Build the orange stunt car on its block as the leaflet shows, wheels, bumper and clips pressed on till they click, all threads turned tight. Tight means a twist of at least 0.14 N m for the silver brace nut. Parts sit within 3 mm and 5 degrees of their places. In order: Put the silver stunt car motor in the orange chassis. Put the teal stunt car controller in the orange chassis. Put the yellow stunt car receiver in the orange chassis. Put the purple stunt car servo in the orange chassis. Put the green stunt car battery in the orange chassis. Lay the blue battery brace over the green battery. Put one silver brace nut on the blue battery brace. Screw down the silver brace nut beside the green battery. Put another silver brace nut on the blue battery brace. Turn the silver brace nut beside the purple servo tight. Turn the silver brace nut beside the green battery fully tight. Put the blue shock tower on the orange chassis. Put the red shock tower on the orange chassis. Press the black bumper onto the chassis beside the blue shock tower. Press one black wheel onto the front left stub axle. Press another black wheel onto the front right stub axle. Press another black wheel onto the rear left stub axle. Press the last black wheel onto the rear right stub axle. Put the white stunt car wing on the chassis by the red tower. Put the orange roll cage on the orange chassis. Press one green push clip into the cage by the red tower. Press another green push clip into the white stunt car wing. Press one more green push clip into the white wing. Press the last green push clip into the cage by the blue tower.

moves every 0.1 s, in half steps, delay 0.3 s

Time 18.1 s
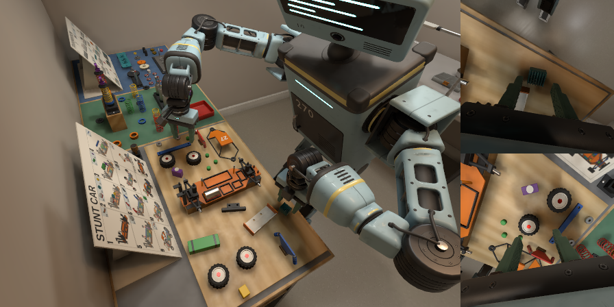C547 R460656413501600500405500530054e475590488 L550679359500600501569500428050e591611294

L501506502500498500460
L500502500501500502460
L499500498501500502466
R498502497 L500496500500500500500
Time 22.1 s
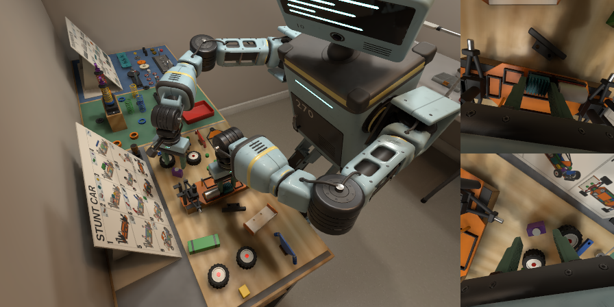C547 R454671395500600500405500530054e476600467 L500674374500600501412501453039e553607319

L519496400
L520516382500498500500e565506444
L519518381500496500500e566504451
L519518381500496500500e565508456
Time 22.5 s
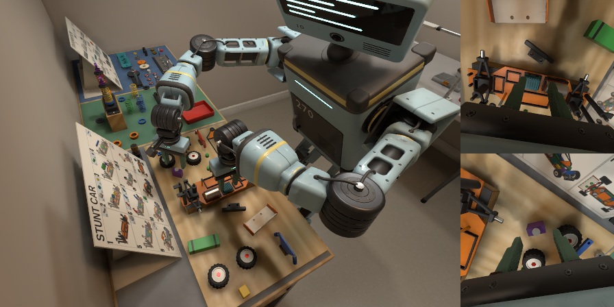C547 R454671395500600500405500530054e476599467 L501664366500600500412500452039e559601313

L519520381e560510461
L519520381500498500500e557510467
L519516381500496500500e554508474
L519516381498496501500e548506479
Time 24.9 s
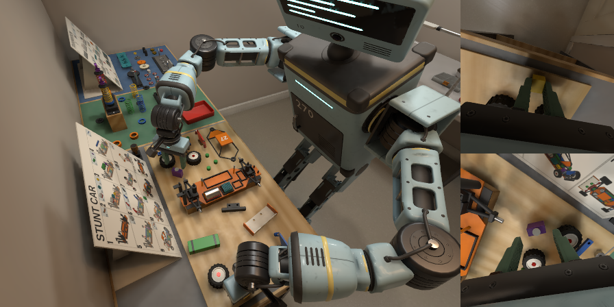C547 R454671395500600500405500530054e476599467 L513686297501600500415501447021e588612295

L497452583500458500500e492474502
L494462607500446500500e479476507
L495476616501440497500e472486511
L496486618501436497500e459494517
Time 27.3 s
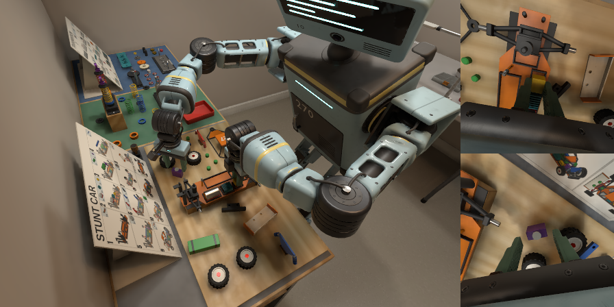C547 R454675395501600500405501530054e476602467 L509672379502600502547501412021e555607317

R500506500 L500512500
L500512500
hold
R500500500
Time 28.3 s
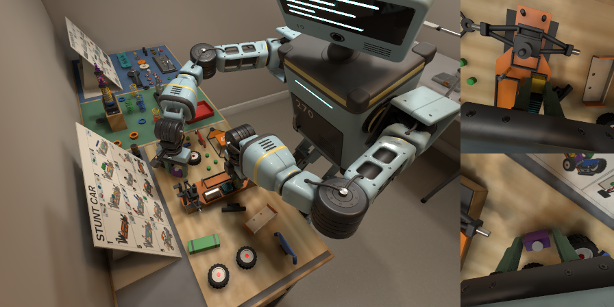C547 R454684395501600500405501530054e476607465 L509675379502600502547501412021e555609317

hold
hold
L500490500
L500470500
R502490499 L488462479498502501500
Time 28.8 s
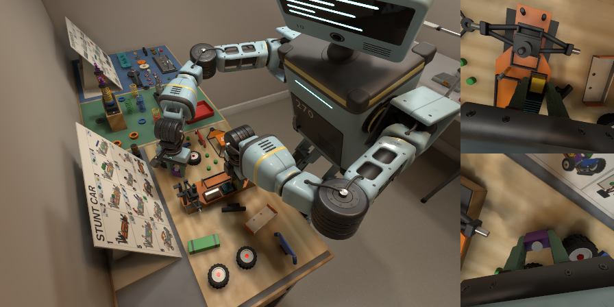C547 R454684395501600500405501530037e476607466 L509676379502600502547501412031e555609317

R500474500497500499500 L469470442498508501500
R517456497497506499500 L456482410501510502519e525484474
R548446495500518500500e498456513 L449488398501512502500e524488477
R577442490500528500500 L447498395499512503500e516498484
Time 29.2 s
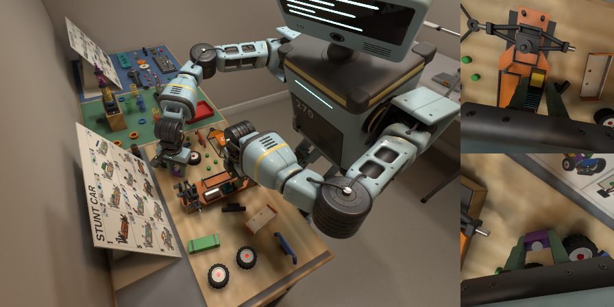C547 R454683395501600500405501530037e476606466 L508671377502600502546501411031e556607316

R597446488502536499500 L446514393498512501500e509508492
R606450488501540497500 L447526395498512501500e502514499
R608450487499540498500 L445528396499512503500e496516505
R609454488501540497500 L453528410499512503500e493518508
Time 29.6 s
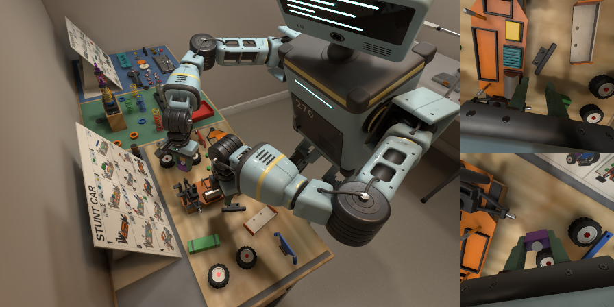C547 R464672394500600498409501541037e476598469 L497668356501600502539501408031e560604311

R609452486502540499500 L464518433499510503500e488512511
R609452486500542500500 L479510459
R610452487499542498500 L492506482498502501500
R591488489501534497500
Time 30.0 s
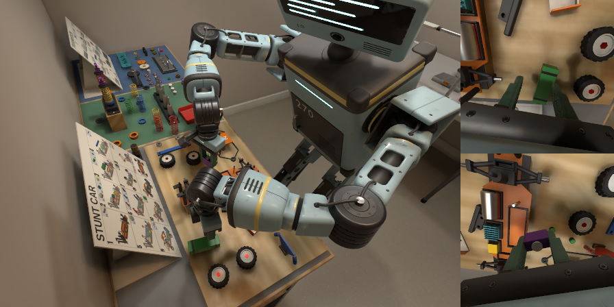C547 R487661391501600499425501567037e477589467 L486674333501600502530501405050e560608312

R561548493502522499500
R530580496500512500500e503530468
R510572497
R502546499
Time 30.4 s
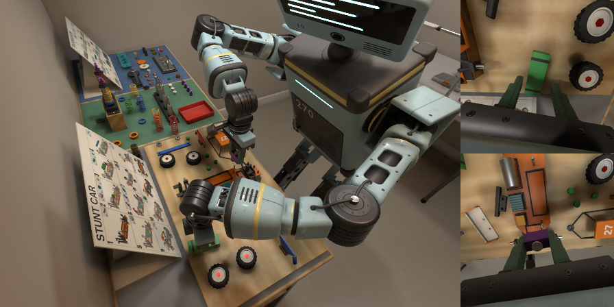C547 R508653389501600498446502584037e481581459 L483676328500600501528501404050e559609313

hold
R500502500
hold
hold
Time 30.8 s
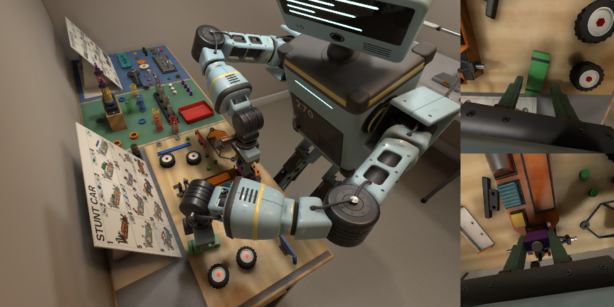C547 R514668388501600499453501588037e481588454 L483676328500600501527501404050e559609313

R500506500502500496500 L499516503499500498500
R500512500506502494500 L500532504
R500514500 L500542504
R500512500 L500540500
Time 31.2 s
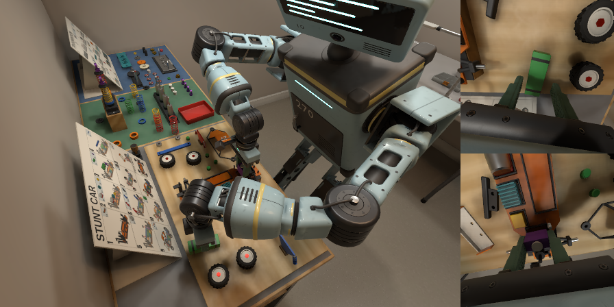C547 R514669388501600499452501588037e481588454 L483676328500600501528501404050e559609313

R500512500 L500530500
R500512500 L500516500
R500512500 L500506500
R500510500
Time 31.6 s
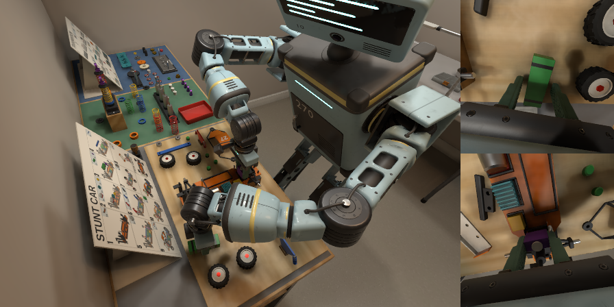C547 R514672388503600502453500588037e481590453 L483685329501600501528500404050e558613315

L500500500
hold
hold
R500500500499500498510 L500500500500500500460
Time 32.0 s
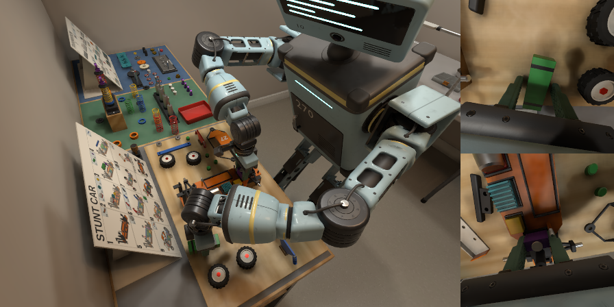C547 R514674388503600502453500588037e481592453 L483686329501600501527500404050e558615315

L500500500500500500460
L500500500500500500460
L500500500500500500466
hold
hold
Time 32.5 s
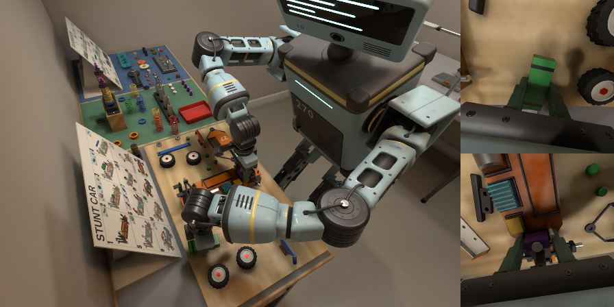C547 R514674388504600501453501588047e481592453 L483686329501600501527500404033e558615315

R500492500
R500478500
R500464500 L500492500
R500454500 L500474500
R479458512 L501450511498498501500
R444472532 L507426528498496501500e500456493
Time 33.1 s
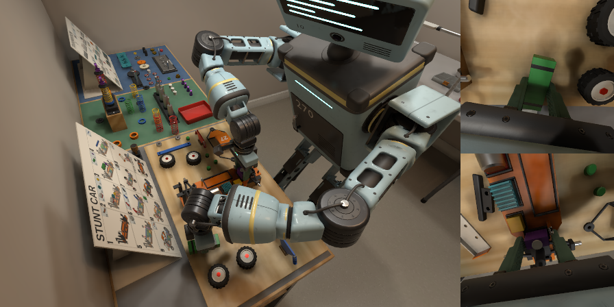C547 R514672388504600501453501588047e481591454 L483686329501600501527500404033e558615315

R416488550501500502485 L507418553500494500500e499450498
R403502560 L510422577500492500500
R403516560 L513434592500490500500
R402524558 L514440598502490499500
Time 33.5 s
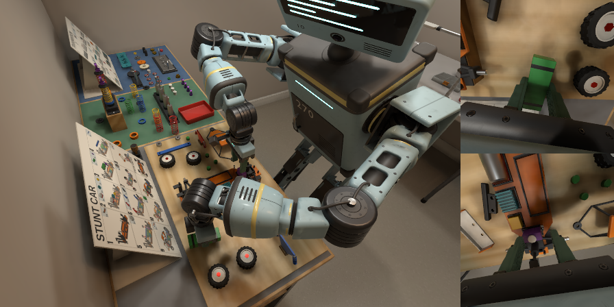C547 R511664390504600501453501588047e479587460 L483678330500600500529500404033e558609314

R402528558499500503500e492514567 L516444601502490499500
R403530560 L516448604499490498500e473468534
R403528560 L515466607500488500500e468472541
R402530558 L515492611500488500500
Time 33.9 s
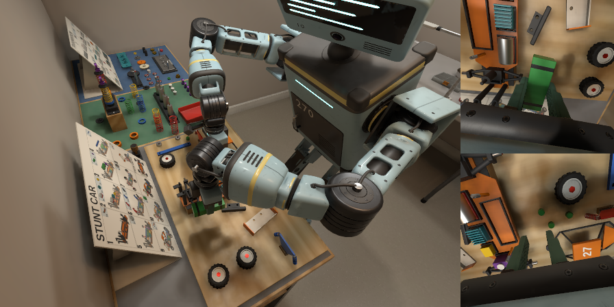C547 R490665402503600501453501588032e476589477 L486662347500600500535500406033e556601316

R404530557 L513530596500490500500
R406530556 L509568568502492499500
R416524550499500503500 L506582538
R439518538 L502570515
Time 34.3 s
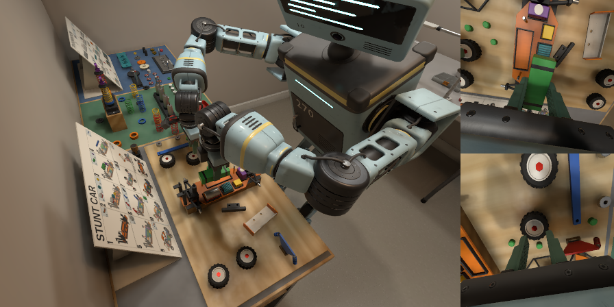C547 R465672417502600500453501588032e475593489 L490653374500600500544500410033e550596324

R462510522 L499542503501500502500
L500516500
R498500501 L502502499
hold
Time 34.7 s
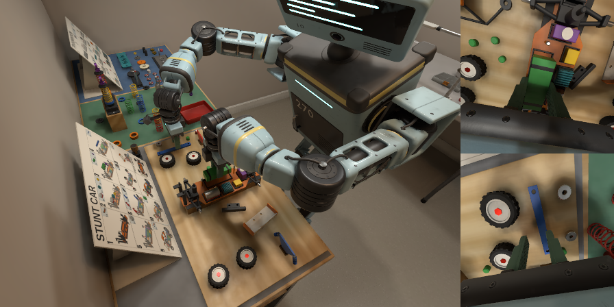C547 R447678428502600500453501588032e475598495 L491668385501600500547500412033e546605330

hold
R501512497 L501504497e498494501
R501524495501498502500 L501508497
R501530497 L502508499
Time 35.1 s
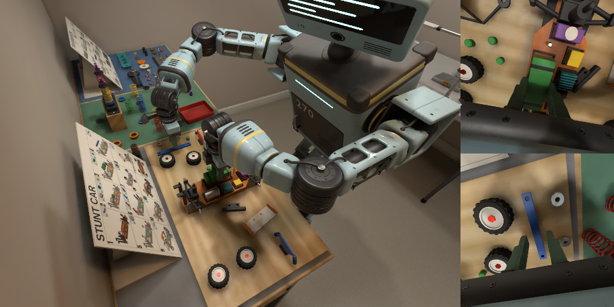C547 R445678429501600500453501588032e475599496 L491670385500600501547501412033e546606329

R500528500 L500510500
R500524500 L500512500
R500514500 L500512500
R500508500 L500512500
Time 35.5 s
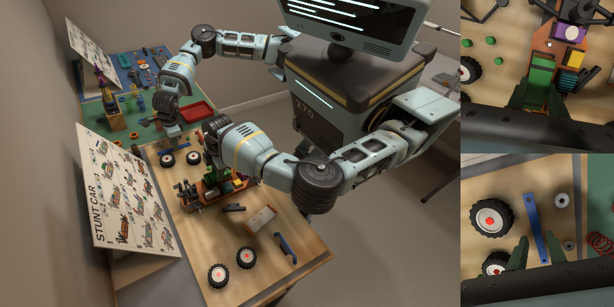C547 R445682428501600500452500588032e475601494 L491672384500600501547501412033e546606329

L500510500
hold
hold
R500500500500500500468 L500502500501500497510
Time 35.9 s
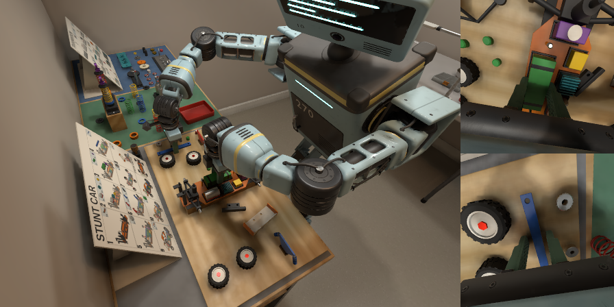C547 R445686428500600500452500588032e475603494 L491675384500600501547501412033e546608329

hold
L500500500500500500500
hold
R500498500 L500496500
